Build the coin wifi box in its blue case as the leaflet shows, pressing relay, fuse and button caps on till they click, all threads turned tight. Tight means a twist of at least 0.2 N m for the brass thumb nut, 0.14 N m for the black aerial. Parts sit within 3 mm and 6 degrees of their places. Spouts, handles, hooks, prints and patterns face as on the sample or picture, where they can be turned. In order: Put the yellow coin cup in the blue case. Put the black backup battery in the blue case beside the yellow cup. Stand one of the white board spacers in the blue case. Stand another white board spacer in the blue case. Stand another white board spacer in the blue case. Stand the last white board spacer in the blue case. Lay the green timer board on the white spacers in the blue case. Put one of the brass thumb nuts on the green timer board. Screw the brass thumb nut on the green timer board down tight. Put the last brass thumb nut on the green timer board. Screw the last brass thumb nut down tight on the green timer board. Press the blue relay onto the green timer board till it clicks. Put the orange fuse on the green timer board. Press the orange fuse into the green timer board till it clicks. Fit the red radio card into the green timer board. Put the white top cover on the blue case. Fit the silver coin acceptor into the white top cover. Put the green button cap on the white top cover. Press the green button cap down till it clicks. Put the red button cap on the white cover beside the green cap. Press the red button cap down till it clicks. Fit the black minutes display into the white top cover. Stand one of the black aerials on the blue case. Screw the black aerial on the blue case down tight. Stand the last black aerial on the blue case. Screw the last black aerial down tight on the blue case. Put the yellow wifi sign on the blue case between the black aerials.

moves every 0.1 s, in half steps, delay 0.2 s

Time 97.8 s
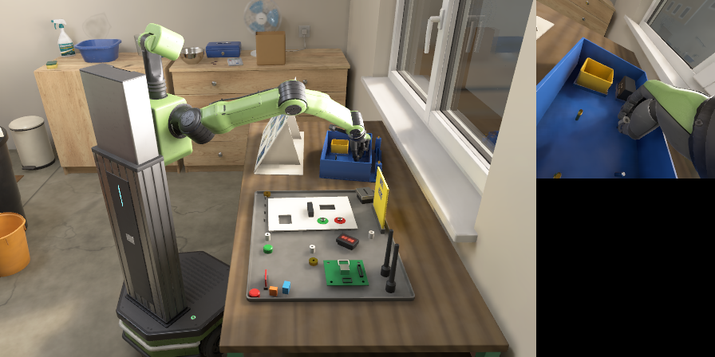C530 R586698634502600505551494586006t514536624i524555625m506559625r490543556e519617579

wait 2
R500504500501504498500t502512496i498493497m500494497
R500510500503508500500
R500514500502508501500
R500516500500506500500
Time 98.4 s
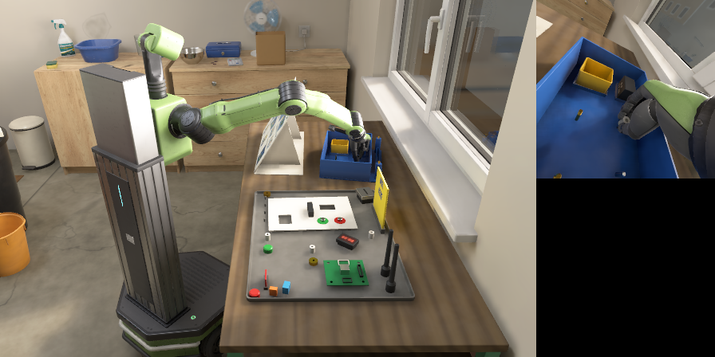C530 R586698634503600506552494585006t514535624i523555625m506559624r490543556e519617579

R500514500500506500500
R500514500500506500500
R500510500500504500500
R499506502500502500500
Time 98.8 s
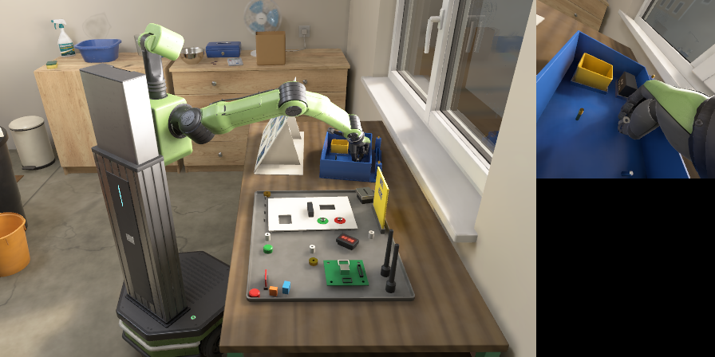C530 R586701634503600506557494582006t515535624i523555625m506559624r490543556e519617579

R499502502500502500500
hold
hold
hold
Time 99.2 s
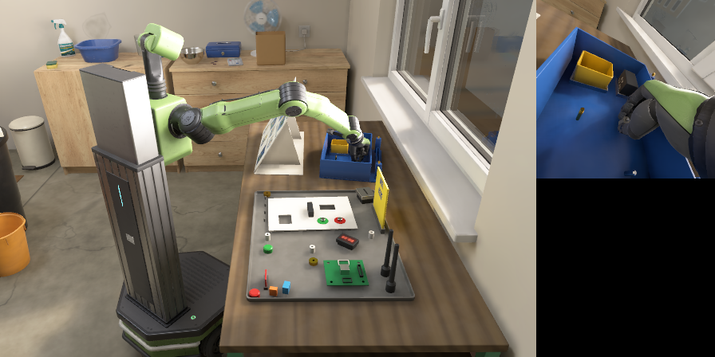C530 R586702634503600506558494581006t514535624i523555624m506559624r490543556e519618579

Rt501510497i499495498m500496498
Rt500503499i500498499m500498499
Rt500499500i500501500m500501500
Rt500498500i500502500m500502500
Rt500497500i500503500m500503500
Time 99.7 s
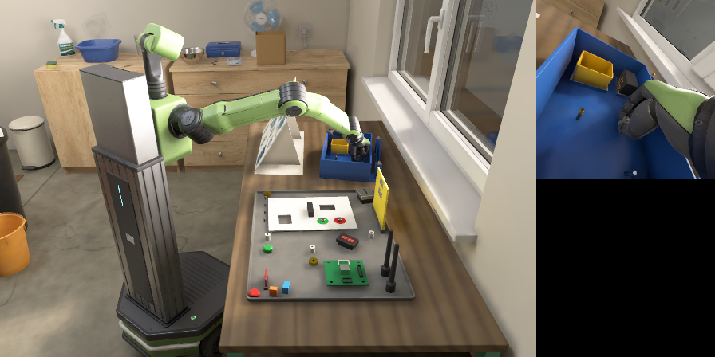C530 R586703634503600506558494581007t514535624i523555625m506559624r490543556e519618579

Rt500496500i500504500m500504500
Rt501493500i500511500m500508500r500498504
Ri500510501m500506501r500499505
Rr500499505
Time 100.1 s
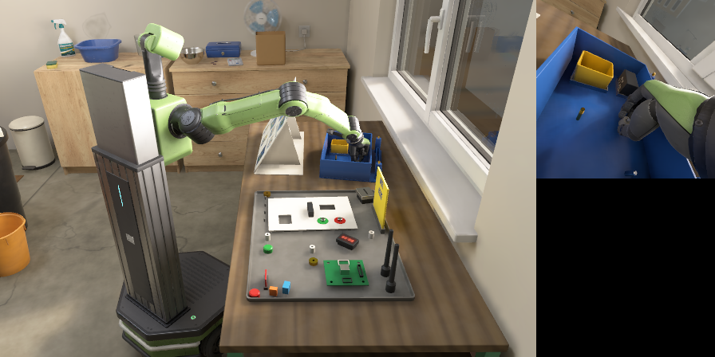C530 R586703634503600506558494581013t514531624i523558625m506562624r490543556e519618579

Rr500499506
hold
Rr500499504
hold
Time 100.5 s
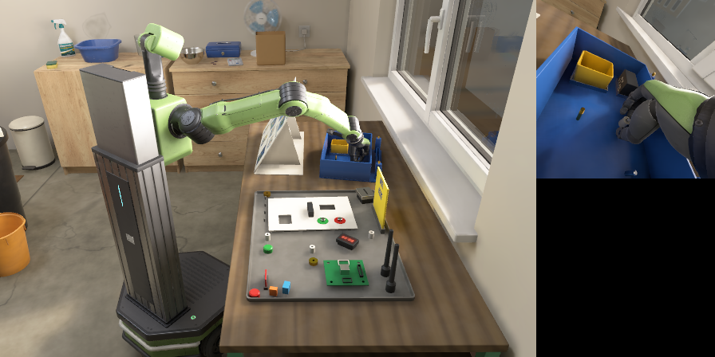C530 R586703634503600506558494581027t515526624i524568625m506568625r490541562e519618579

hold
R500494500
R500482500e500482500
R500466500e500466500
R497456500e498458499
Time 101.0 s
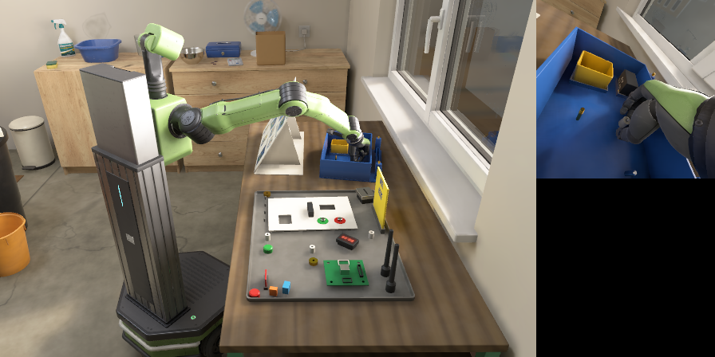C530 R586702634503600506558494581027t515526624i524568625m506568625r490540566e519618579

R497456500e500456500
R498470499e500468500
hold
R500500500
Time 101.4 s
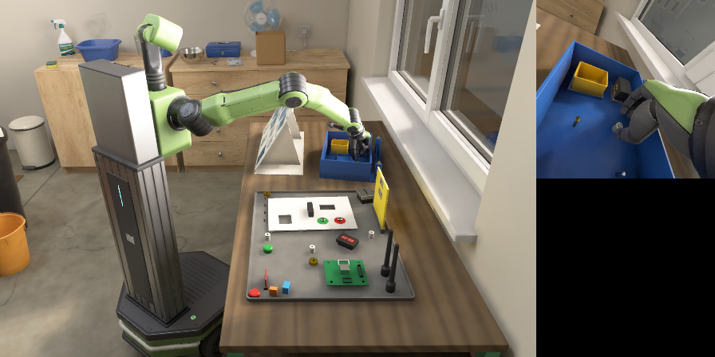C530 R586694634503600506558494581027t515526624i524568625m506568625r490540566e519609579

hold
hold
R502476501503496502500
R506456499506492502500
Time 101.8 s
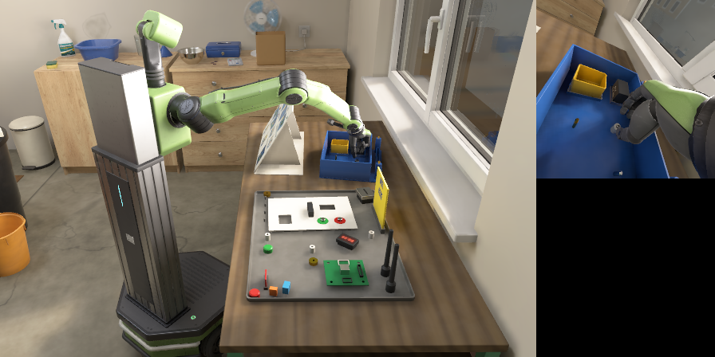C530 R586693634503600506558494581027t515526624i524568625m506568625r490540566e519608579

R521440493511496493500
R538432487515502484500
R552426480516508477500
R557426473517512472500
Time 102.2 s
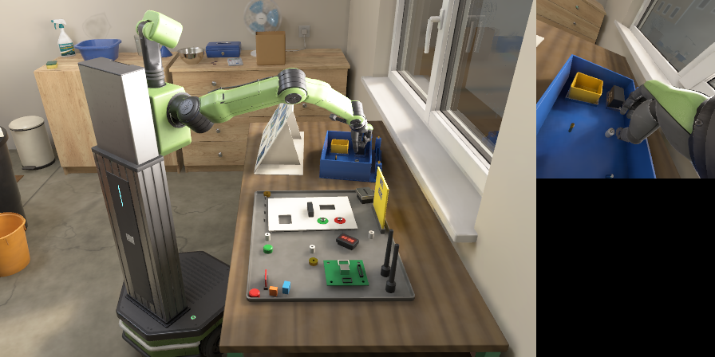C530 R588685633504599510556490582027t515526624i524568625m506568625r490540566e519606576

R557424469516516470500
R554428464516516470500
R552430460515518468500
R552434457516520470500
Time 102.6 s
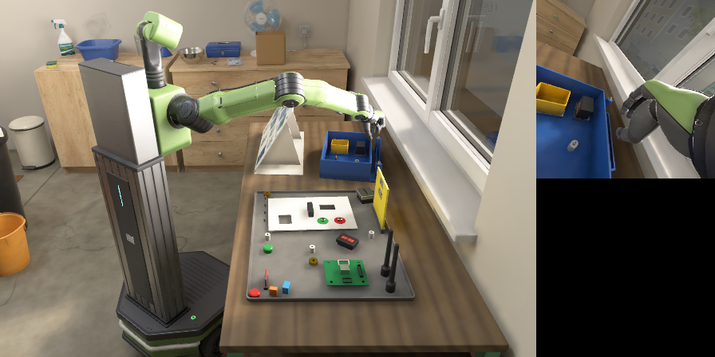C530 R600670629523595521558469575027t515526624i524568625m506568625r490540566e516606568

R550436453515520471500
R545438449514522473500
R540442445514524475500
R536446444513524477500
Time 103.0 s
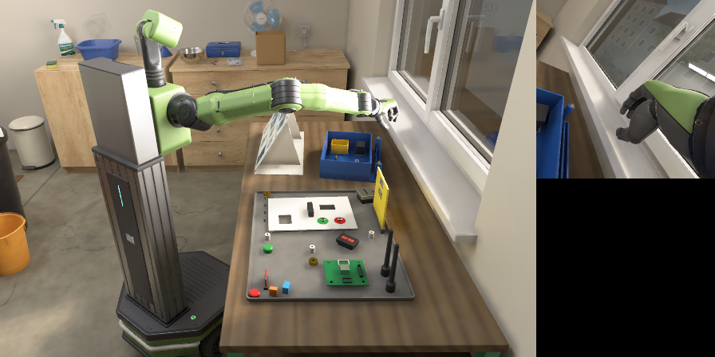C530 R612655620546585526559449563027t515526624i524568625m506568625r490540566e514609559

R528458451510520480500
R522468459508518483500
R518474464507516488500
R515476468507514491500
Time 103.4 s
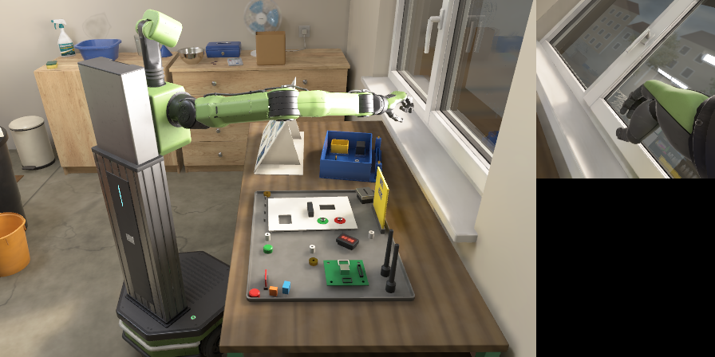C530 R620644608563574524558434548027t515526624i524568625m506568625r490540566e512613552

R506486479505508494500
R503496492
hold
hold
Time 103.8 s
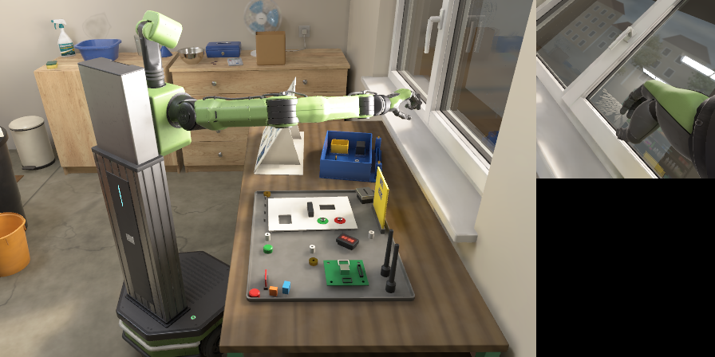C530 R624639602570568522557428539027t515526624i524568625m506568625r490540566e511617549

hold
hold
B500500497
B500500486
